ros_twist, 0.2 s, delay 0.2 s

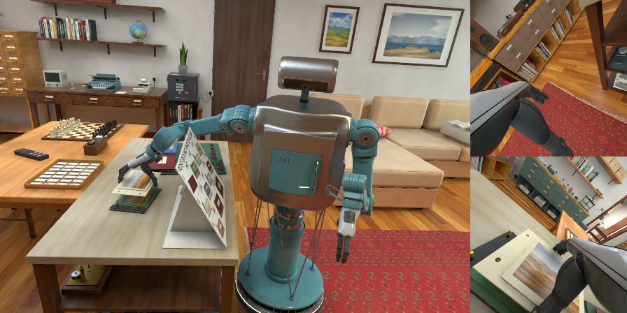R 362 -584 849, 0 -2 -100, 18 -98 2, 96, tips 15 -22 116, 21 118 116, 4 117 118. L 368 195 760, -17 0 -99, -99 0 17, 96, tips 15 12 123, 21 -106 124, 4 -106 125. Base. Camera 1285 31 1388, -91 -22 -36, -26 96 6

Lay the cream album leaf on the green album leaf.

right_twist: {linear: {x: 0.002, y: 0.004, z: -0.003}, angular: {x: 0.00, y: 0.00, z: 0.00}}
right_gripper: {position: 0.096}
right_thumb: {thumb_x: 0.000, thumb_y: 0.000, thumb_z: 0.000}
right_index: {index_x: 0.000, index_y: 0.000, index_z: 0.000}
right_middle: {middle_x: 0.000, middle_y: 0.000, middle_z: 0.000}
left_twist: {linear: {x: 0.000, y: 0.000, z: 0.000}, angular: {x: 0.00, y: 0.00, z: 0.00}}
left_gripper: {position: 0.096}
left_thumb: {thumb_x: 0.000, thumb_y: 0.000, thumb_z: 0.000}
left_index: {index_x: 0.000, index_y: 0.000, index_z: 0.000}
left_middle: {middle_x: 0.000, middle_y: 0.000, middle_z: 0.000}
cmd_vel: {linear: {x: 0.000, y: 0.000}, angular: {z: 0.00}}
